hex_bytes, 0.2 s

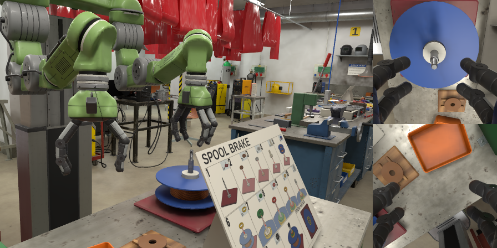R -177 200 589, 3 100 -9, -96 0 -28, 84, tips 18 -50 147, 18 50 147, -18 50 147, -18 -50 147. L 28 194 841, 0 100 0, 79 0 -62, 60, tips 19 38 147, 18 -38 147, -18 -38 147, -18 38 147. Base. Camera 1254, 1 18 98, 100 -5 0

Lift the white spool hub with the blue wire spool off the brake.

80080080080080080054B8008008008008008008008008008008008007FE80292F8008008008D18007E780080082D7F980082D7F98007C8800800800800
